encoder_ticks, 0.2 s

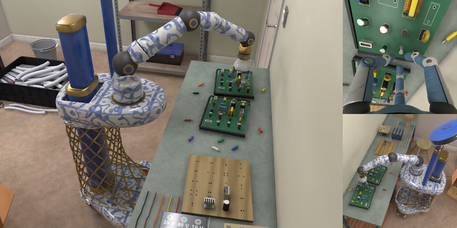R joints -35 57 -6 62 4 62 45, 571 316 79, 0 -2 -100, 96 -26 0, 25, tips 0 -21 146, 18 10 147, -18 10 147. Torso joints 539. Base. Camera 512 -1126 940, -17 78 -61, 98 22 0
1652,2692,1985,2755,2098,2751,2559,25,0,-21,146,18,10,147,-18,10,147,539,0,0,2048

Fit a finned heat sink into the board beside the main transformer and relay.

1677,2625,1968,2854,2110,2722,2584,29,0,-22,146,20,11,147,-19,11,147,539,0,0,2048
